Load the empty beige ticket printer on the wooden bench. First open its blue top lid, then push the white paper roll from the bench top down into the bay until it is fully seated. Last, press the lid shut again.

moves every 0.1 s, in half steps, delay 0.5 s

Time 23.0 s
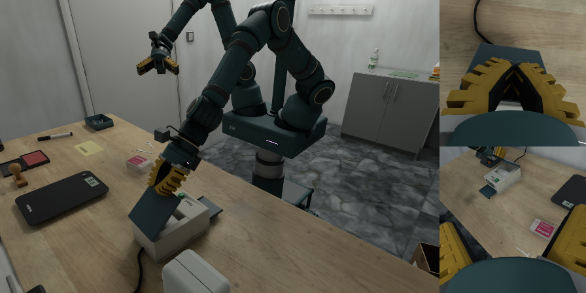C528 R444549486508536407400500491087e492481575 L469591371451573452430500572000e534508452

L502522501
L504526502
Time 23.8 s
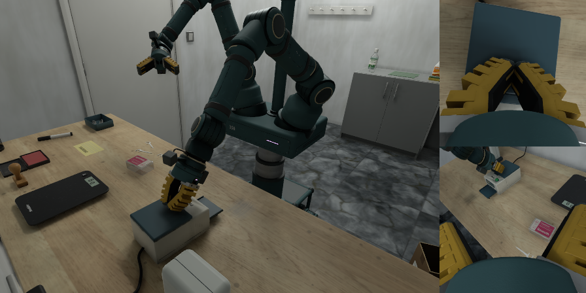C528 R444549487508536407400500491087e492481575 L473604375455578456430500571000e531512450

L514482512502500496528
L529456527499500502500
L541430538494500508540
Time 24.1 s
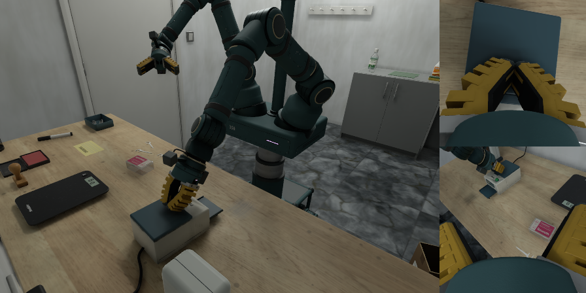C528 R444549487508536407400500491087e492481575 L472604375455578456430500571000e531512450

L553432546494500508540
L553444550494500508521e631440470
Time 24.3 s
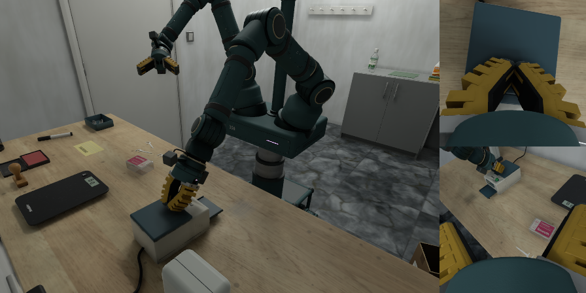C528 R444549487508536407400500491087e492481575 L472604375455578456430500571000e531512450

L551450549491500509524e631454470
L553444550490500511500e622460488
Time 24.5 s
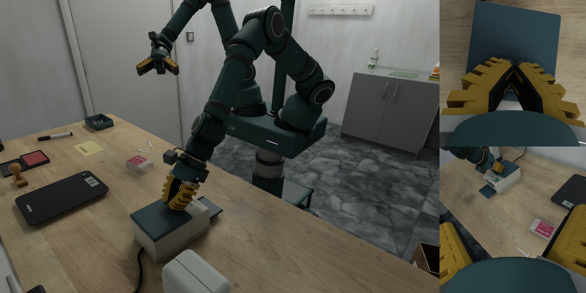C528 R444549486508536407400500491087e492481575 L474603376457579457430501571000e531511452

L553446550490502511512
L541458542494500508500
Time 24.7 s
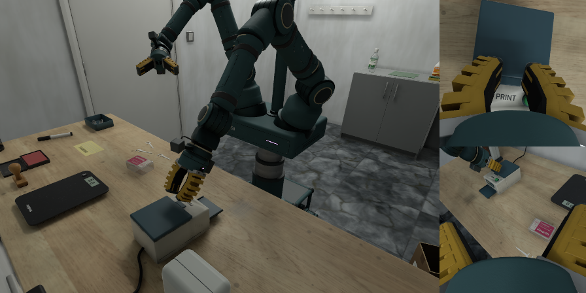C528 R444549486508536407400500491087e492481575 L478596380454577455430500571037e539503452

L524474526495500504500
L511490510
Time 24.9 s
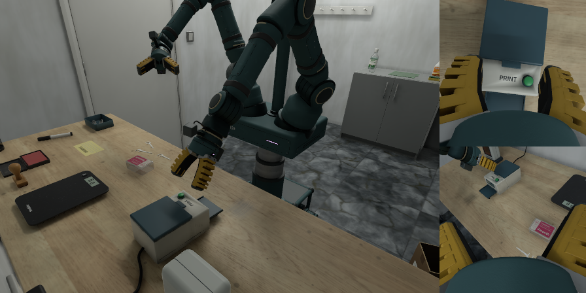C528 R444549486508536407400500491087e492481575 L483590385453575453430500571059e552497449

hold
hold
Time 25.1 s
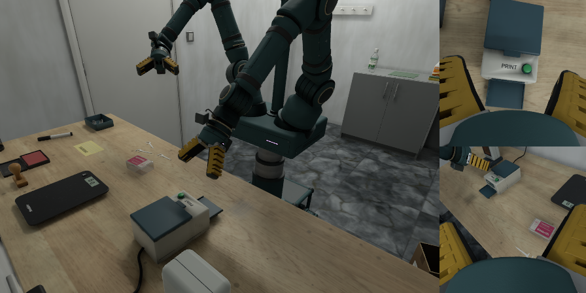C528 R444549486508536407400500491087e492481575 L488585390450571450430500571078e565493447

hold
hold
